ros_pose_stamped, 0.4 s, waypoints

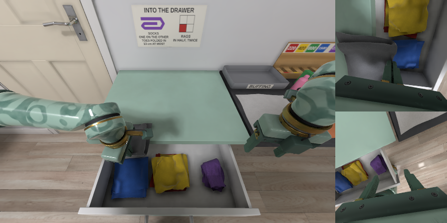R 380 -264 858, 0 0 -100, -18 -98 0, 69. L 414 135 764, 9 -1 -100, -98 17 -9, 2. Base. Head 0 49. Camera 228 0 1192, 66 0 -75, 0 -100 0
right_pose: {position: {x: 0.3799, y: -0.2639, z: 0.8585}, orientation: {x: 0.996, y: -0.089, z: -0.002, w: 0.002}}
right_gripper: {position: 0.0692}
left_pose: {position: {x: 0.4139, y: 0.1353, z: 0.7643}, orientation: {x: -0.643, y: 0.764, z: -0.034, w: 0.031}}
left_gripper: {position: 0.0022}
base: {forward: 0.0000, left: 0.0000, turn_left: 0.000}
head: {pan: -0.001, tilt: 0.850}

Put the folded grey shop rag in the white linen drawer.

right_pose: {position: {x: 0.3800, y: -0.2640, z: 0.8584}, orientation: {x: 0.996, y: -0.089, z: -0.001, w: 0.001}}
left_pose: {position: {x: 0.3603, y: 0.1353, z: 0.7233}, orientation: {x: -0.642, y: 0.766, z: -0.022, w: 0.025}}
left_gripper: {position: 0.0000}
base: {forward: 0.0001, left: 0.0000, turn_left: 0.000}
